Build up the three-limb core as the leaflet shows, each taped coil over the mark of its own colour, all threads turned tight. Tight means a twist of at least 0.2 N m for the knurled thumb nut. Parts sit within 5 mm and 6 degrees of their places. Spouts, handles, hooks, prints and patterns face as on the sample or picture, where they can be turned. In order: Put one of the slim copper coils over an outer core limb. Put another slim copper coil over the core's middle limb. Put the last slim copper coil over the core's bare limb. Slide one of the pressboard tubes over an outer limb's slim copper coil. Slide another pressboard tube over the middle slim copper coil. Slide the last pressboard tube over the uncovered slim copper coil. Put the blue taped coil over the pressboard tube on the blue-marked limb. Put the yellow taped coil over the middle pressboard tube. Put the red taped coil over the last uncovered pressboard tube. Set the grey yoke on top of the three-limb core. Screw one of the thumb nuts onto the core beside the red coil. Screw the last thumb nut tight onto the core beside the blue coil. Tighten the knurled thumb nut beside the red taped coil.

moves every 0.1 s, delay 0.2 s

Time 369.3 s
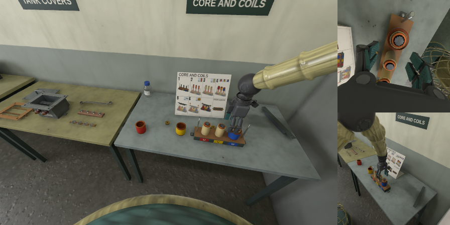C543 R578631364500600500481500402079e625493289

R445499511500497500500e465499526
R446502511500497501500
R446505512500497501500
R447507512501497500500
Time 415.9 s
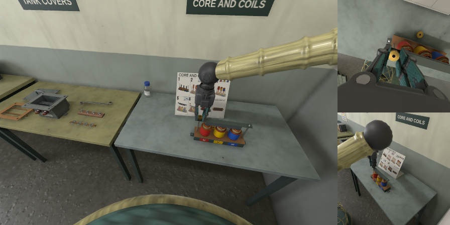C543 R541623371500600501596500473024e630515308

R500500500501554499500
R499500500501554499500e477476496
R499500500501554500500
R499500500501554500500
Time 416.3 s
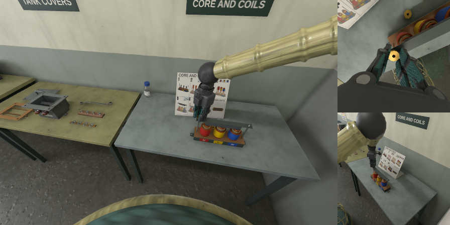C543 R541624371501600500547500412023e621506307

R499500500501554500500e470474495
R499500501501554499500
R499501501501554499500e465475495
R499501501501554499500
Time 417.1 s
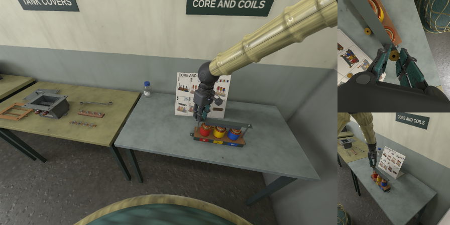C543 R541623372500600500406500467023e591483302

R500502501501554499500
R500502501501554498500e450485495
R500502501501553498500
R500502501501554499500
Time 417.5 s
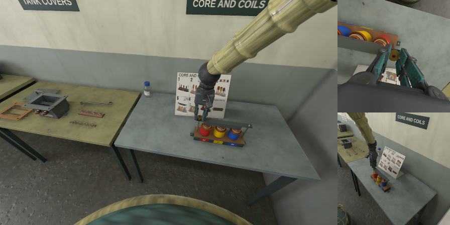C543 R541623372500600500407500536023e577477299

R500502501501554498500
R501502500501554498500
R501503500501554499500e452499496
R501503500500552499500
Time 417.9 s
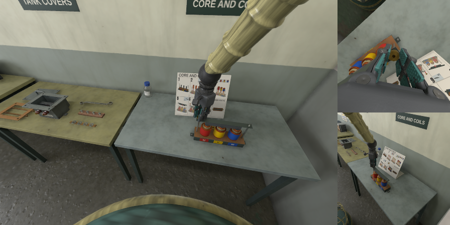C543 R541623372500600500462500592023e558473297

R501503500500549499500
R501503499500548498500e466503498
R501503499500547498500e481503499
R501503499500544499500e494501500
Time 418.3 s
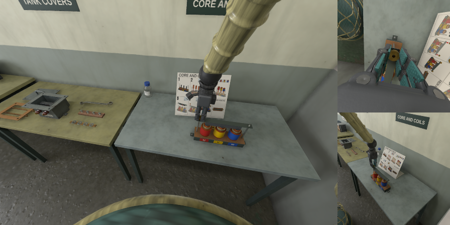C543 R542623372500600501536499593023e540473295

R501503499500529499500e498501501
R501503499500512499500
hold
hold
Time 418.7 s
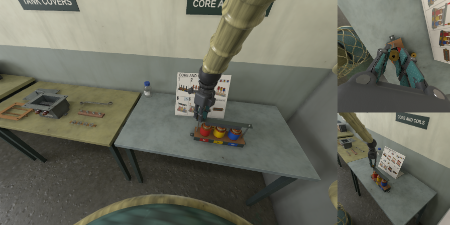C543 R541623372500600500578499563023e536473295

R500500500500500500500
hold
hold
hold
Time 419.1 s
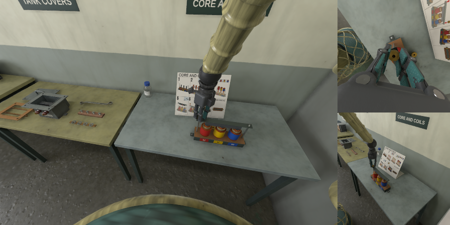C543 R541623372500600500579500561023e536473294

R500500500500500500500
hold
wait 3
R501501500500475499514
R501502500500453499500
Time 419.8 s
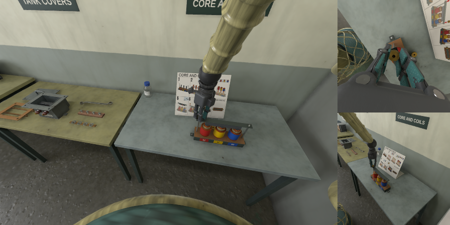C543 R541623372500600500579500561023e536473294

R501502500500446500500e545499506
R500501500500446500500
R499500501500446500500e547504506
R499500501499446500500
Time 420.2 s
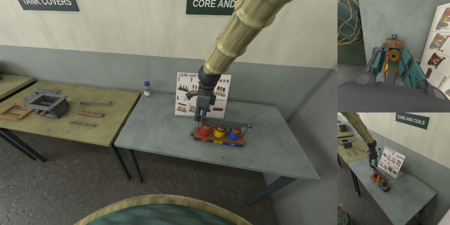C543 R542624372501600501527499596037e547473296

R500499501499446500500
R499500501499446500500e546510506
R498499501500446500500
R499500500500447500500e546515507
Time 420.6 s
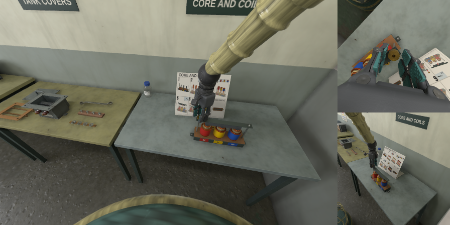C543 R541624372501600501448500586037e567475298

R499500500499447500500
R499500500499447500500
R499500500499446500500e542522506
R499499499499446500500
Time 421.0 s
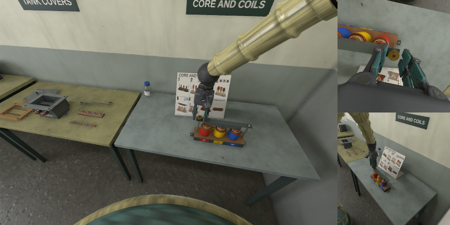C543 R541624372501600501403501522037e587481301

R499500499499446500500e539525507
R499500500500447500500
R499500499500447500500e533525506
R499500499499447500500
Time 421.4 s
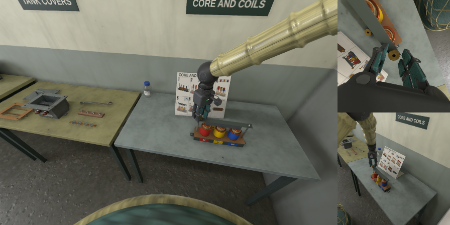C543 R541624372501600500417501445037e604491304

R500500499499446500500e528526505
R500500499499446500500
R500500499499446500500e524525504
R501500499500446500500
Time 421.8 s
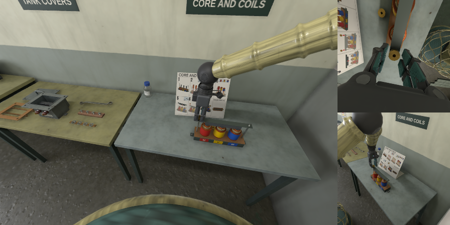C543 R540623371501600500492501400037e619504306

R501500499500447500500e520523504
R500500499499447499500
R500500500499446499500e515521504
R501500500499446500500
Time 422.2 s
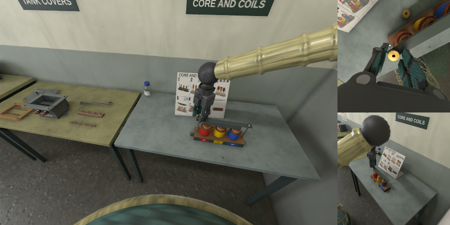C543 R541624371501600501558500419037e626512307

R502500500499446500500e515521502
R501500500500446500500
R500500501500447500500e511518502
R500500501499449500500
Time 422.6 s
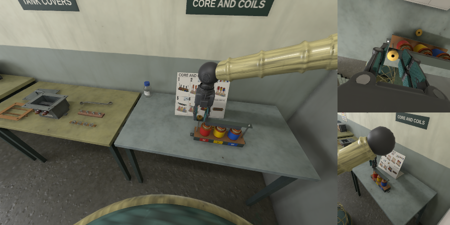C543 R541624371501600500599499486037e632520309

R500500500499449499500e509517503
R500500501500450499500
R500500500500466500500
R500499500500486500500
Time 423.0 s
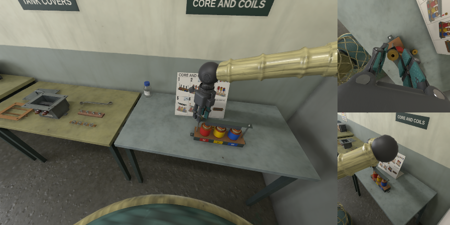C543 R541624371501600501581498559037e637527310

hold
hold
R499500500500522500481e498496500
R499500499500545501500
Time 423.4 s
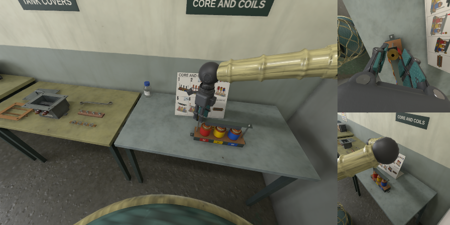C543 R542624372501600501566498575037e638530310

R499500499500553501500e492485498
R501499500501554500500e492484497
R501499500501553500500
R500500500501553500500e489482497
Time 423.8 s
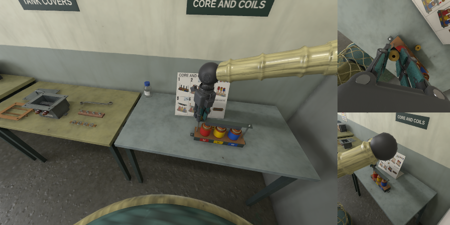C543 R541624371501600501599499513024e635524309

R500500500500554500500
R500500500500554500490e487481497
R499500500501554500500
R499500500501554500500e484479497
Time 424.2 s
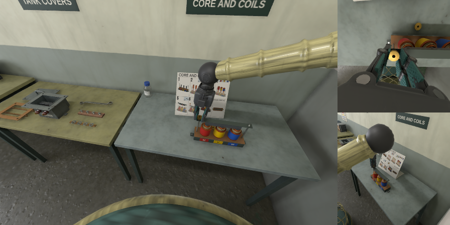C543 R541624371501600500584500446024e631518309

R499500500501554500500
R499500500501553500500e481478496
R499500501501553499500
R499500501501554499500e477476496
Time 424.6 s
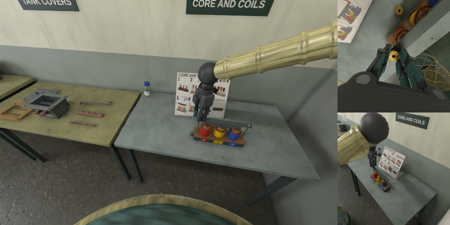C543 R541624371501600500520500402024e624509307

R499500501502554499500
R499500501502553499500e472474495
R499501502501553499500
R499501502502554499500
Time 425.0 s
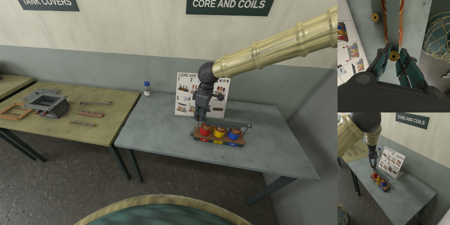C543 R541624372501600500443500418024e615500306

R499501502502554499500e461473494
R499501502501554499500
R499501502501553499500e457476494
R500501502501553499500
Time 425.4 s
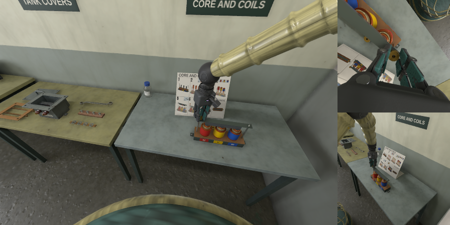C543 R541624372500600500401500483024e602489303

R500502502501554498500e452480494
R500502502501554498500
R500502502501553498500
R501502501501553498500e448486495
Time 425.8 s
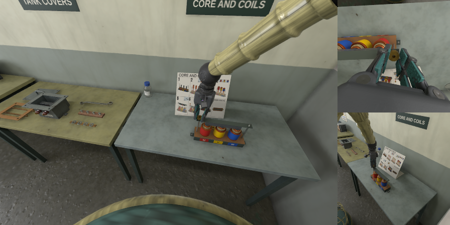C543 R541624372500600500419500559024e586480301

R501502501501554498500
R501502501500554498500
R501502500500554498500e449495495
R501503500500553498500
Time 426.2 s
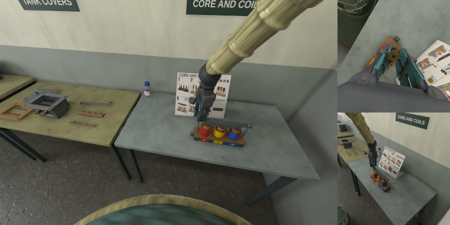C543 R541624372500600500486500599024e566474298

R501503499500553498500
R501503499500553498500e450502497
R501503499500551498500
R501503499500547499500e470503499
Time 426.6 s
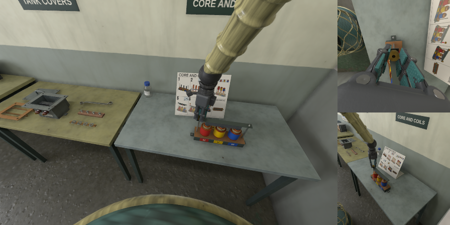C543 R541623372500600501562499579024e547473296

R501503499500533499500e489502500
hold
hold
R501503499500500499500
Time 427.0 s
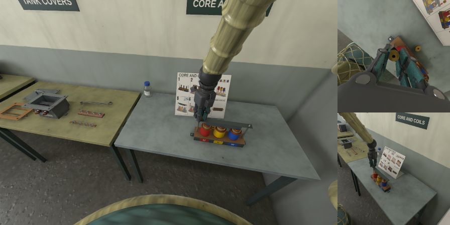C543 R541623372500600501595500532024e536473295

hold
R500500500500500500500
hold
hold
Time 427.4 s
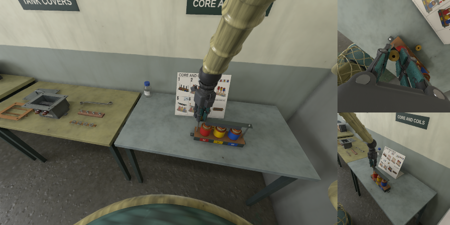C543 R541623372500600501595500531024e536473294

hold
hold
R500500500500500500500
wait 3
R501501500500476499514
R501502499499454499500e534499505
R501502500499447499500
R501501501500447500500e544501505
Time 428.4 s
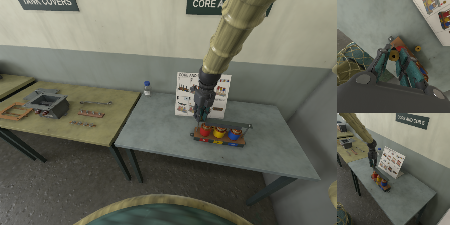C543 R542623372501600501585499552032e543473295

R499500500500446500500
R500500501500447500500e547505506
R500499501499447500500
R499500501499447500500
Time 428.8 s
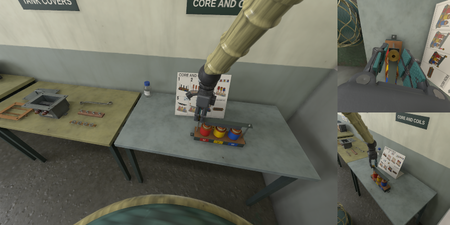C543 R542624372501600501531499595038e556473297

R499500501500447500500e545512506
R499500500499447500500
R500499500499447500500e546517507
R499500501499447500500
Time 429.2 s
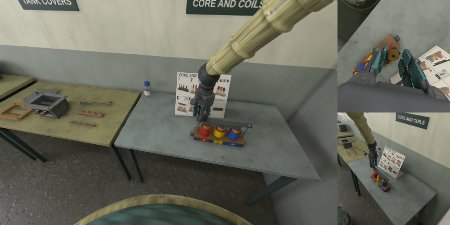C543 R541624372501600501454500589038e576477299

R498500500500447500500e542521507
R499500500500447500500
R499500499499447500500e539524506
R499499499499446500500
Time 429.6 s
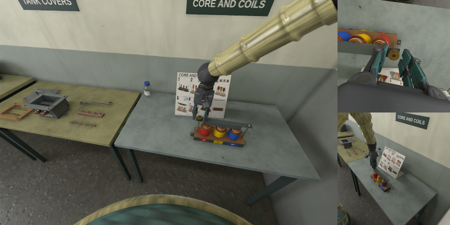C543 R541624372501600501404501529038e595485302

R499500500499447500500e533525506
R499500499499447500500
R499500499500447500500e528525506
R500500499500447500500
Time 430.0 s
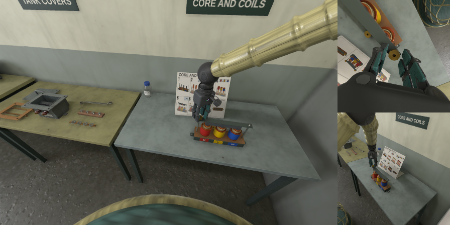C543 R541624372501600500418501443038e613498305

R500500499499447500500e524525505
R500500499499446499500
R500500499500446500500e520523503
R500500499500446500500
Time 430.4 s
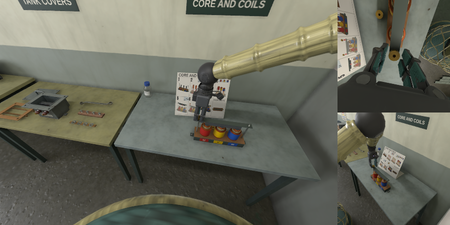C543 R541624372501600500474501403038e621506307

R501500499499447500500e517523504
R500500500499447499500
R500500500499447500500e513521503
R500500500499446500500
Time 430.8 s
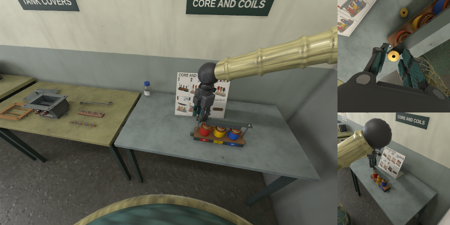C543 R541624371501600500560500420038e630517309

R501500500500446500500e512519502
R501500500500447500500
R501500500499447499500e510518503
R500500501499446499500
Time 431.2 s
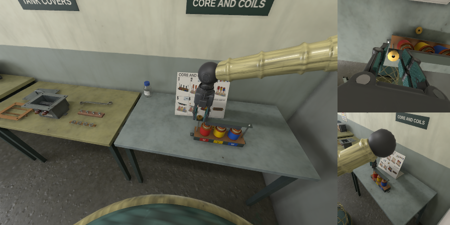C543 R541624371501600501597499477038e634523309

R500500501499446500500e508516502
R500499500500450500500
R501500500500469500500
R500500501500489500500
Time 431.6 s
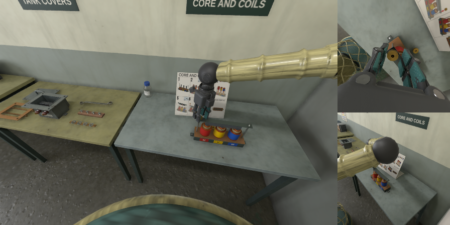C543 R541624371501600500584499554038e638530310

hold
hold
R499499499500522500480e498497500
R499499498500543500500
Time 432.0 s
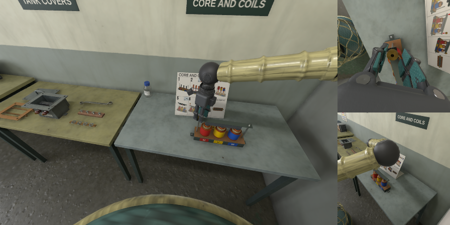C543 R542624372501600501566499575038e639532310

R498499498501551500500e494486498
R501499500501552500500
R501499500501552500500e492484497
R500499500500552500500
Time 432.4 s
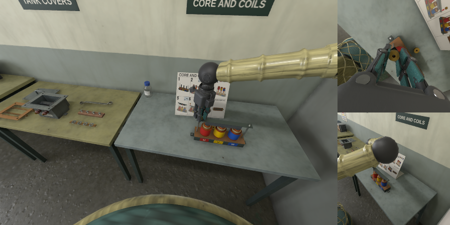C543 R541624371501600501597499525024e636527310

R500499500500552500490e490483498
R500499499501552500500
R500499499501553500500e489481496
R499499500501554500500
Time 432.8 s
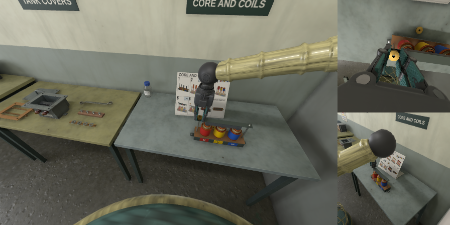C543 R541624371501600500591499459023e633522309

R499499500501554500500e485480497
R499500500501554500500
R499500500501555500500e483478496
R499500500502555500500
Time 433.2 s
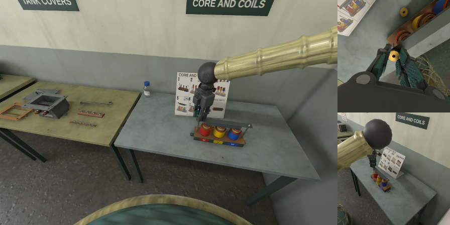C543 R541624371501600500534500406023e627513308

R499500500502555500500e478476495
R499500501502554499500
R499500501502554499500e473474495
R499500501502554499500
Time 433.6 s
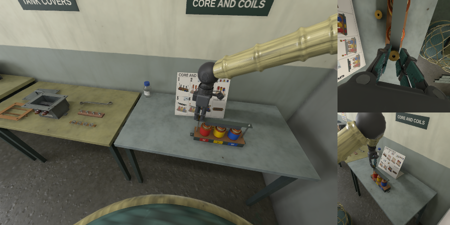C543 R541624372500600500454500411023e620504306

R499500501502554499500
R499501501502555499500e463473494
R499501501501555499500
R499501501501555499500
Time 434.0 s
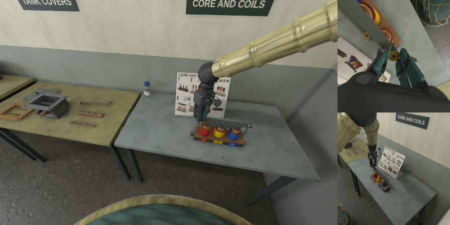C543 R541624372500600500402500481023e605491304

R500501501501554498500e454476494
R500501501501554498500
R500501501501554499500
R500502501501555499500e450483494
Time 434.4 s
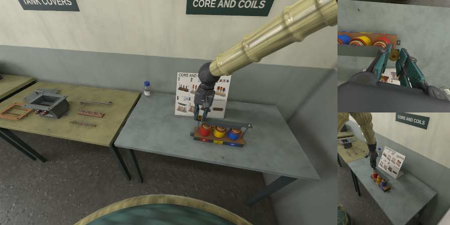C543 R541624372500600500419500559023e588481301

R500502500500555498500
R501502500500554499500e449488495
R501502500500554499500e450490495
R501502499500554498500e450493496
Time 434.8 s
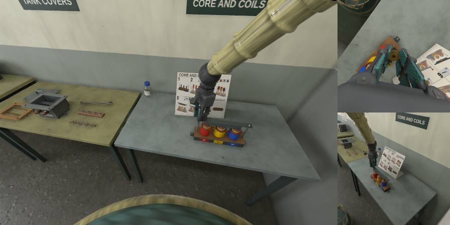C543 R541623372500600500478500598023e573476299

R501502499500555498500
R500503499500554498500
R500503498500555498500e449501496
R500503498500555499500
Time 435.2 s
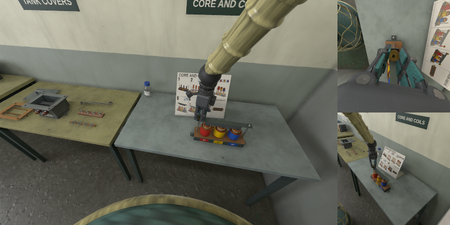C543 R541624372500600501556499583023e554473296

R500503498500540499500
R500503498500518499500
hold
hold
